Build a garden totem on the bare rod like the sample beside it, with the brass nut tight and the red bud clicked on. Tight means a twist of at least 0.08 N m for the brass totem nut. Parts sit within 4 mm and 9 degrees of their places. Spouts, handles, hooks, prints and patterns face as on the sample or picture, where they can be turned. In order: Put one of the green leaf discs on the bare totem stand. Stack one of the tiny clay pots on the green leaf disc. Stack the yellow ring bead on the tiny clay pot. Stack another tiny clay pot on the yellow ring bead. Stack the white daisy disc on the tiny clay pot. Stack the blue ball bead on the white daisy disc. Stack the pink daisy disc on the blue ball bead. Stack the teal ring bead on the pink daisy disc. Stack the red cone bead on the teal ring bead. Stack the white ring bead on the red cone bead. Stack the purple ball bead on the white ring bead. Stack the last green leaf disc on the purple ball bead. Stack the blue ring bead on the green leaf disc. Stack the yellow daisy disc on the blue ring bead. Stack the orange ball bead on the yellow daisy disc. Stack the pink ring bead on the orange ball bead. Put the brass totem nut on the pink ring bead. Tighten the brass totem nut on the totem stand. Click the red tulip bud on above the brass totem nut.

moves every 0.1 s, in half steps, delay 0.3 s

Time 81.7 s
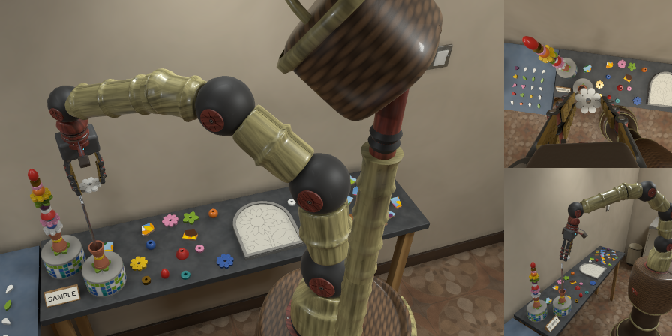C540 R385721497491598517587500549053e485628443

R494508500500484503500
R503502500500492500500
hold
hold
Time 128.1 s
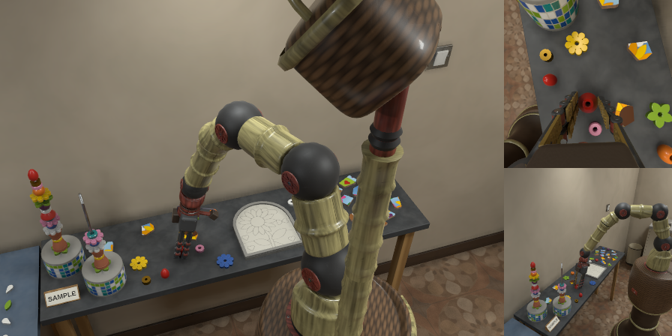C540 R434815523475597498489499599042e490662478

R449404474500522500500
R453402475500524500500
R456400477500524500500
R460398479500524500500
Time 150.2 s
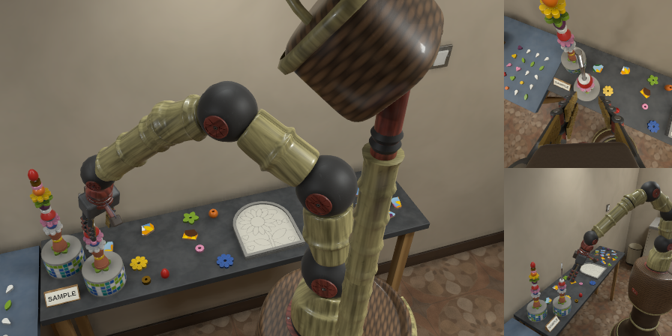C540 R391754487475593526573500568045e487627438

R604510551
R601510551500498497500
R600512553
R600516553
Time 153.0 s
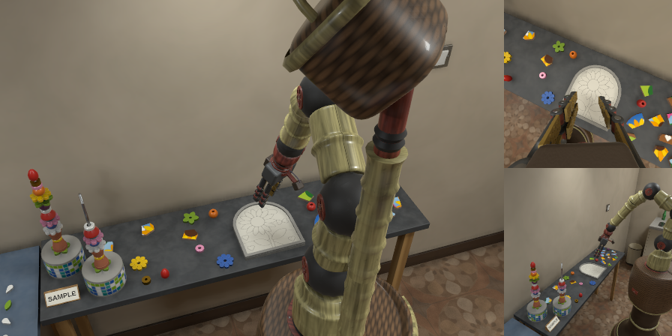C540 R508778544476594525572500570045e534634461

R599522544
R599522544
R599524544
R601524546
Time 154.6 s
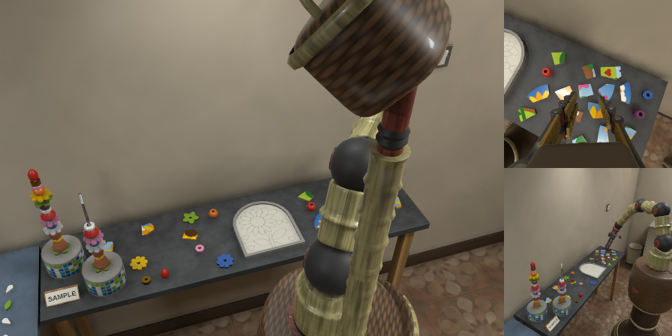C540 R593800584475594524571501570045e577671495

R584526541
R567524532
R544522523
R524514513
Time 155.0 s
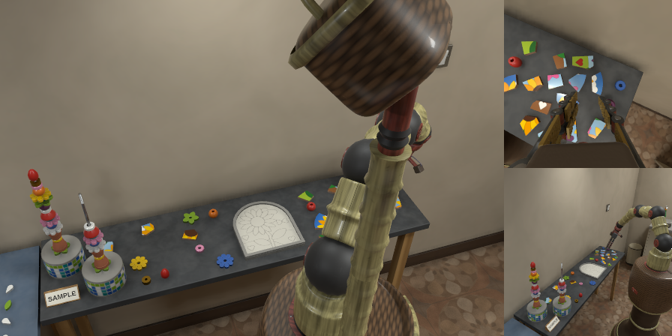C540 R612805594475594524571501570045e585683500

R506504505
hold
hold
hold
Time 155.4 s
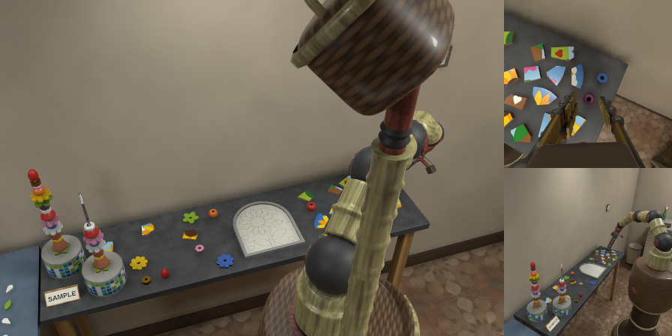C540 R623811599475594524572501570045e592695504

hold
hold
R494496498
R491496498
hold
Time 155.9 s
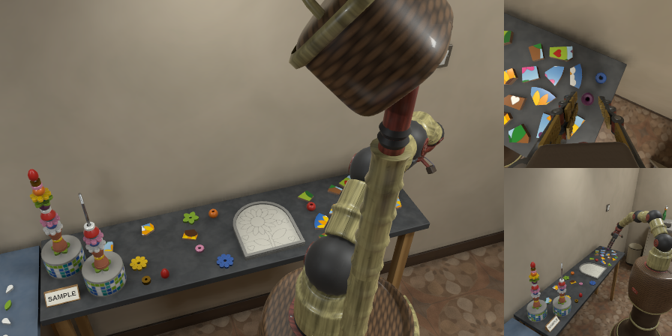C540 R623811599476594525572500570045e592695504

hold
hold
R496512499
R494526500498500499500
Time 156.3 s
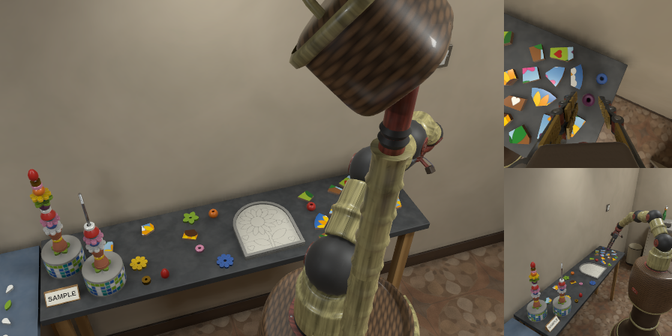C540 R622811599476594525572500570045e591694504

R493534499
R497528500500500500496
R497522497
R498512499
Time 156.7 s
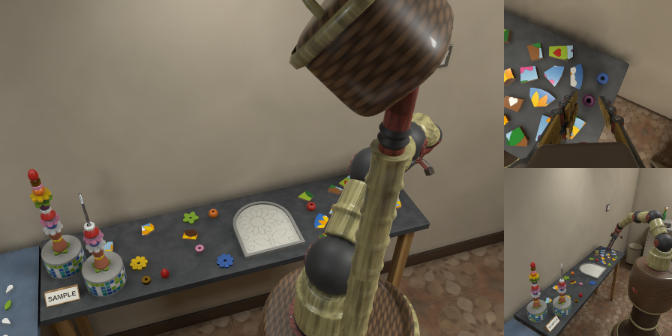C540 R622815600476594524572500570045e591698505

R498504499
hold
hold
R498498499501500498482
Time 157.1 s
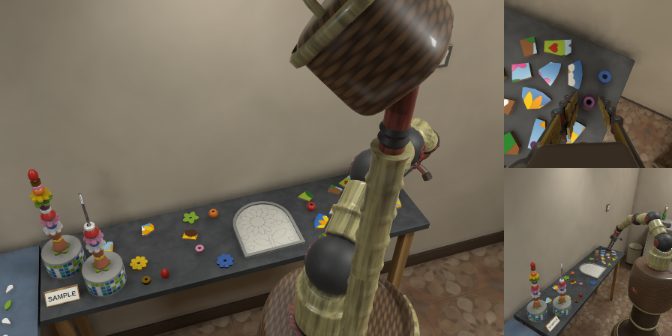C540 R622820600476594524572501570041e592701505

hold
hold
hold
hold
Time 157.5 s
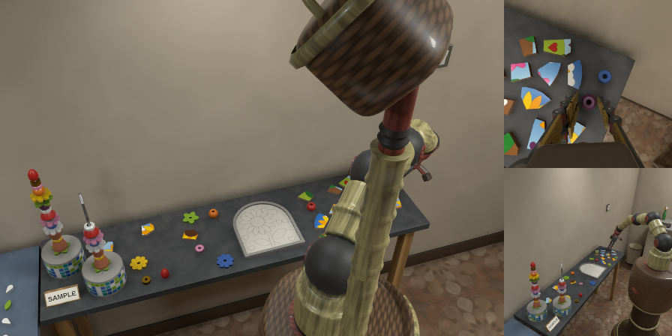C540 R622820599476594524572500570035e591701505

hold
hold
hold
R494480498
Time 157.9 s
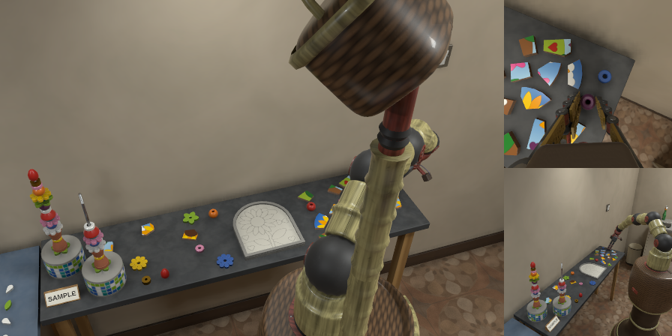C540 R622820600476594525572500570032e591701505

R485460492
R463442484
R437440469
R417440462
R408444459
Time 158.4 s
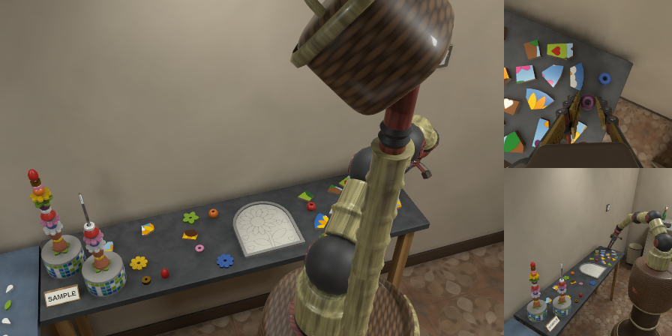C540 R620815599476594525572499570032e590697505

R405448460499498502500
R402450460
R404452458
R402452457499498502500
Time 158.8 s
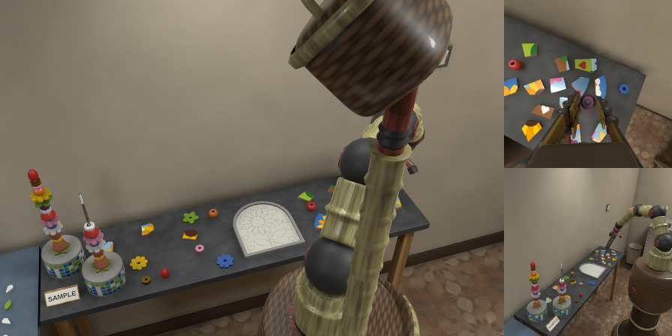C540 R603804591477594526572499569032e581678499

R401454458
R401454458e448454468
R401456458e448458465
R401458458
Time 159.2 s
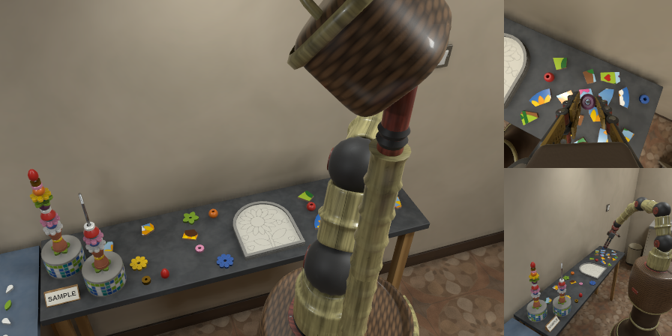C540 R579793582477594526571499570032e566660490

R401458458
R401460456
R402460457
R401458458
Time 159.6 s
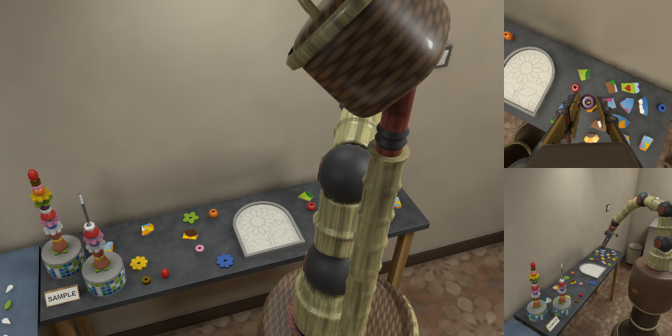C540 R558784573477594525571499570032e554649480

R401460458
R402462457
R402462457499500502500
R402460457
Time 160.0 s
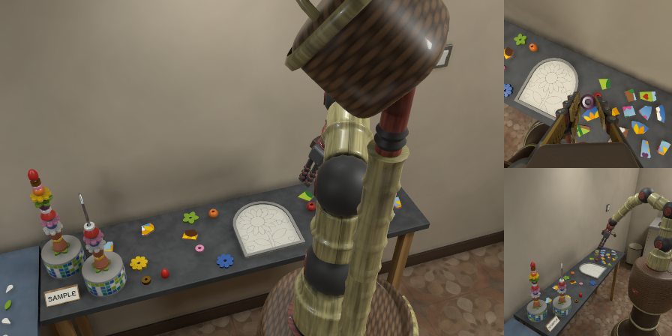C540 R537777564477594525571499570032e544640471

R401460458
R401460458499500502500
R401462456
R408464459500502503500
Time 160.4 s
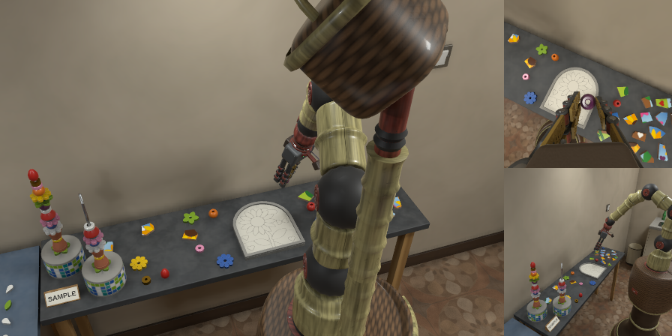C540 R515769556477594525572499570032e535633462

R443474474
hold
R503496500
hold
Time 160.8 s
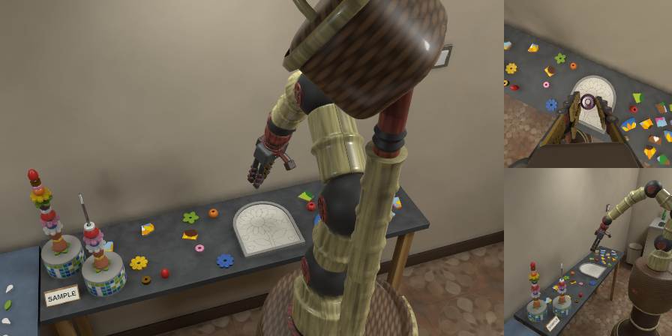C540 R497763548477594526573499569032e530628455

hold
hold
R501494496
R504494495
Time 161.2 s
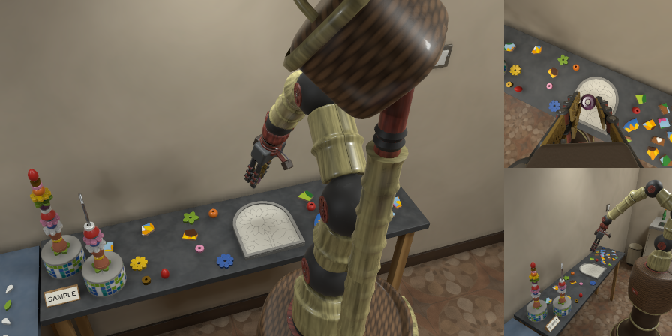C540 R497763548476594525572500569032e530628455

hold
hold
hold
R460482479
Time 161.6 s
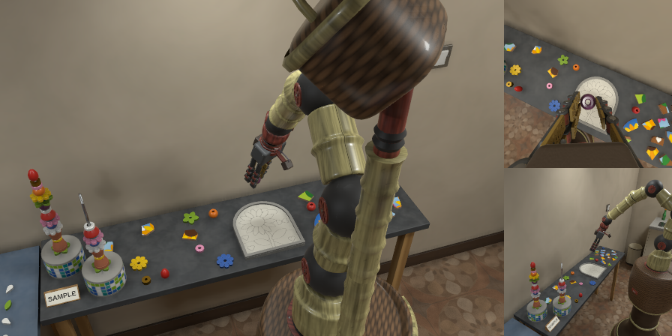C540 R497762548476594525572500569032e530628454

R419468461
R399460452
R398460453
R401460456499500502500
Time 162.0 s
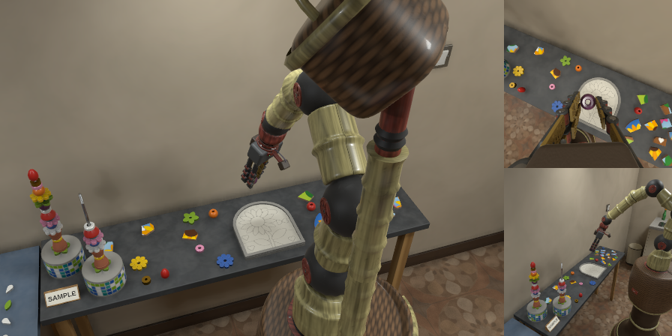C540 R489760544477594525573499569032e528626451

R405462457
R403460455
R402460454
R402460454499500502500
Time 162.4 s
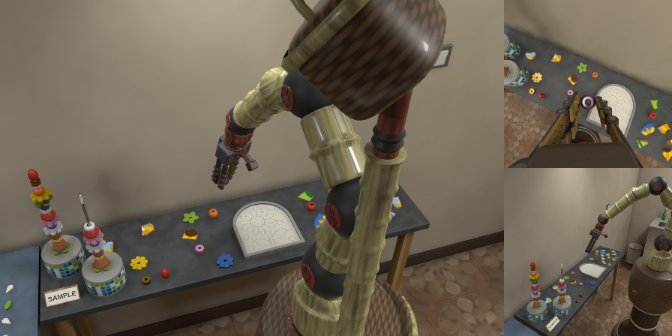C540 R470753536478594525573499568032e524623447

R402460454
R402460454
R402460454500500503500
R403462453
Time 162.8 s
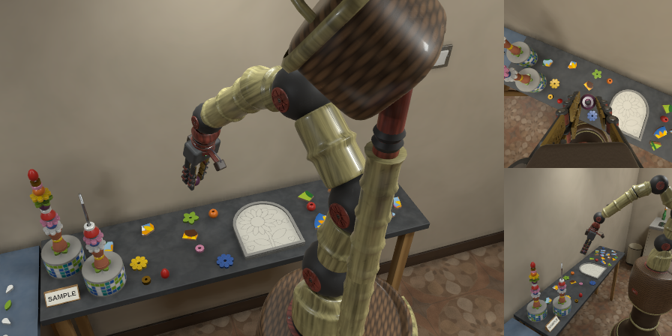C540 R447745526478594525573499568032e517620443

R403462453
R402460454
R403462455499500502500
R403462455
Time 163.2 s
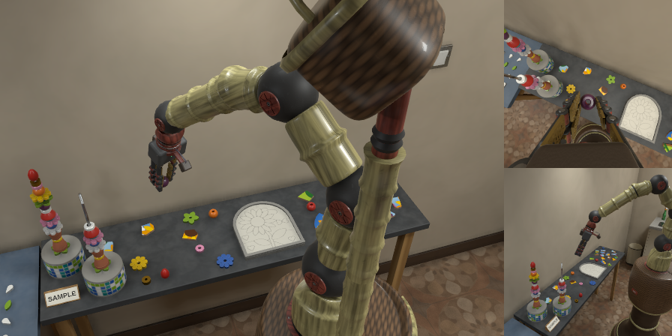C540 R428738518477594525573499568032e513620441

R405464454
R405464454
R405466454
R411470456
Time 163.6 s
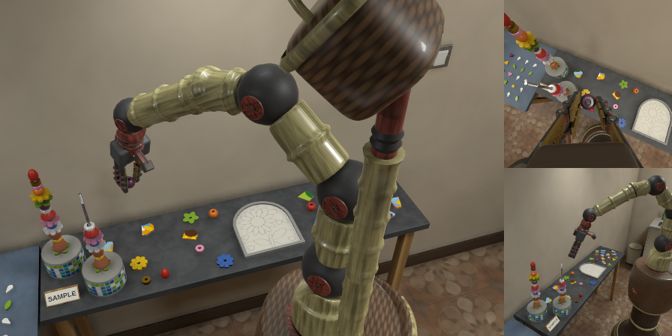C540 R406730508478594525574499568032e504620441

R419476461
R440486471
R459494480500500503500
R482498490
